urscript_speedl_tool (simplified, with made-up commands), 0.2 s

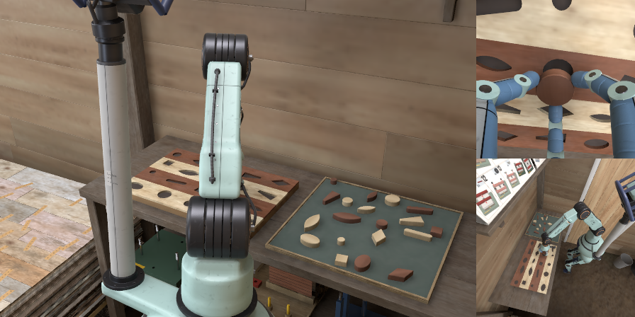R -52 830 1353, 0 100 0, -60 0 80, 41, tips 0 -29 147, 25 14 147, -24 14 147. Base. Camera 904, -1 48 88, 100 3 0

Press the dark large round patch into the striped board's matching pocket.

speedl(in_tool([0.009, 0.014, 0.001, 0.01, 0.00, 0.00]), a=5)
rq_move(208)
set_thumb([0.000, 0.000, 0.000])
set_index([0.000, 0.000, 0.000])
set_middle([0.000, 0.000, 0.000])
set_base([0.000, 0.000, 0.00])
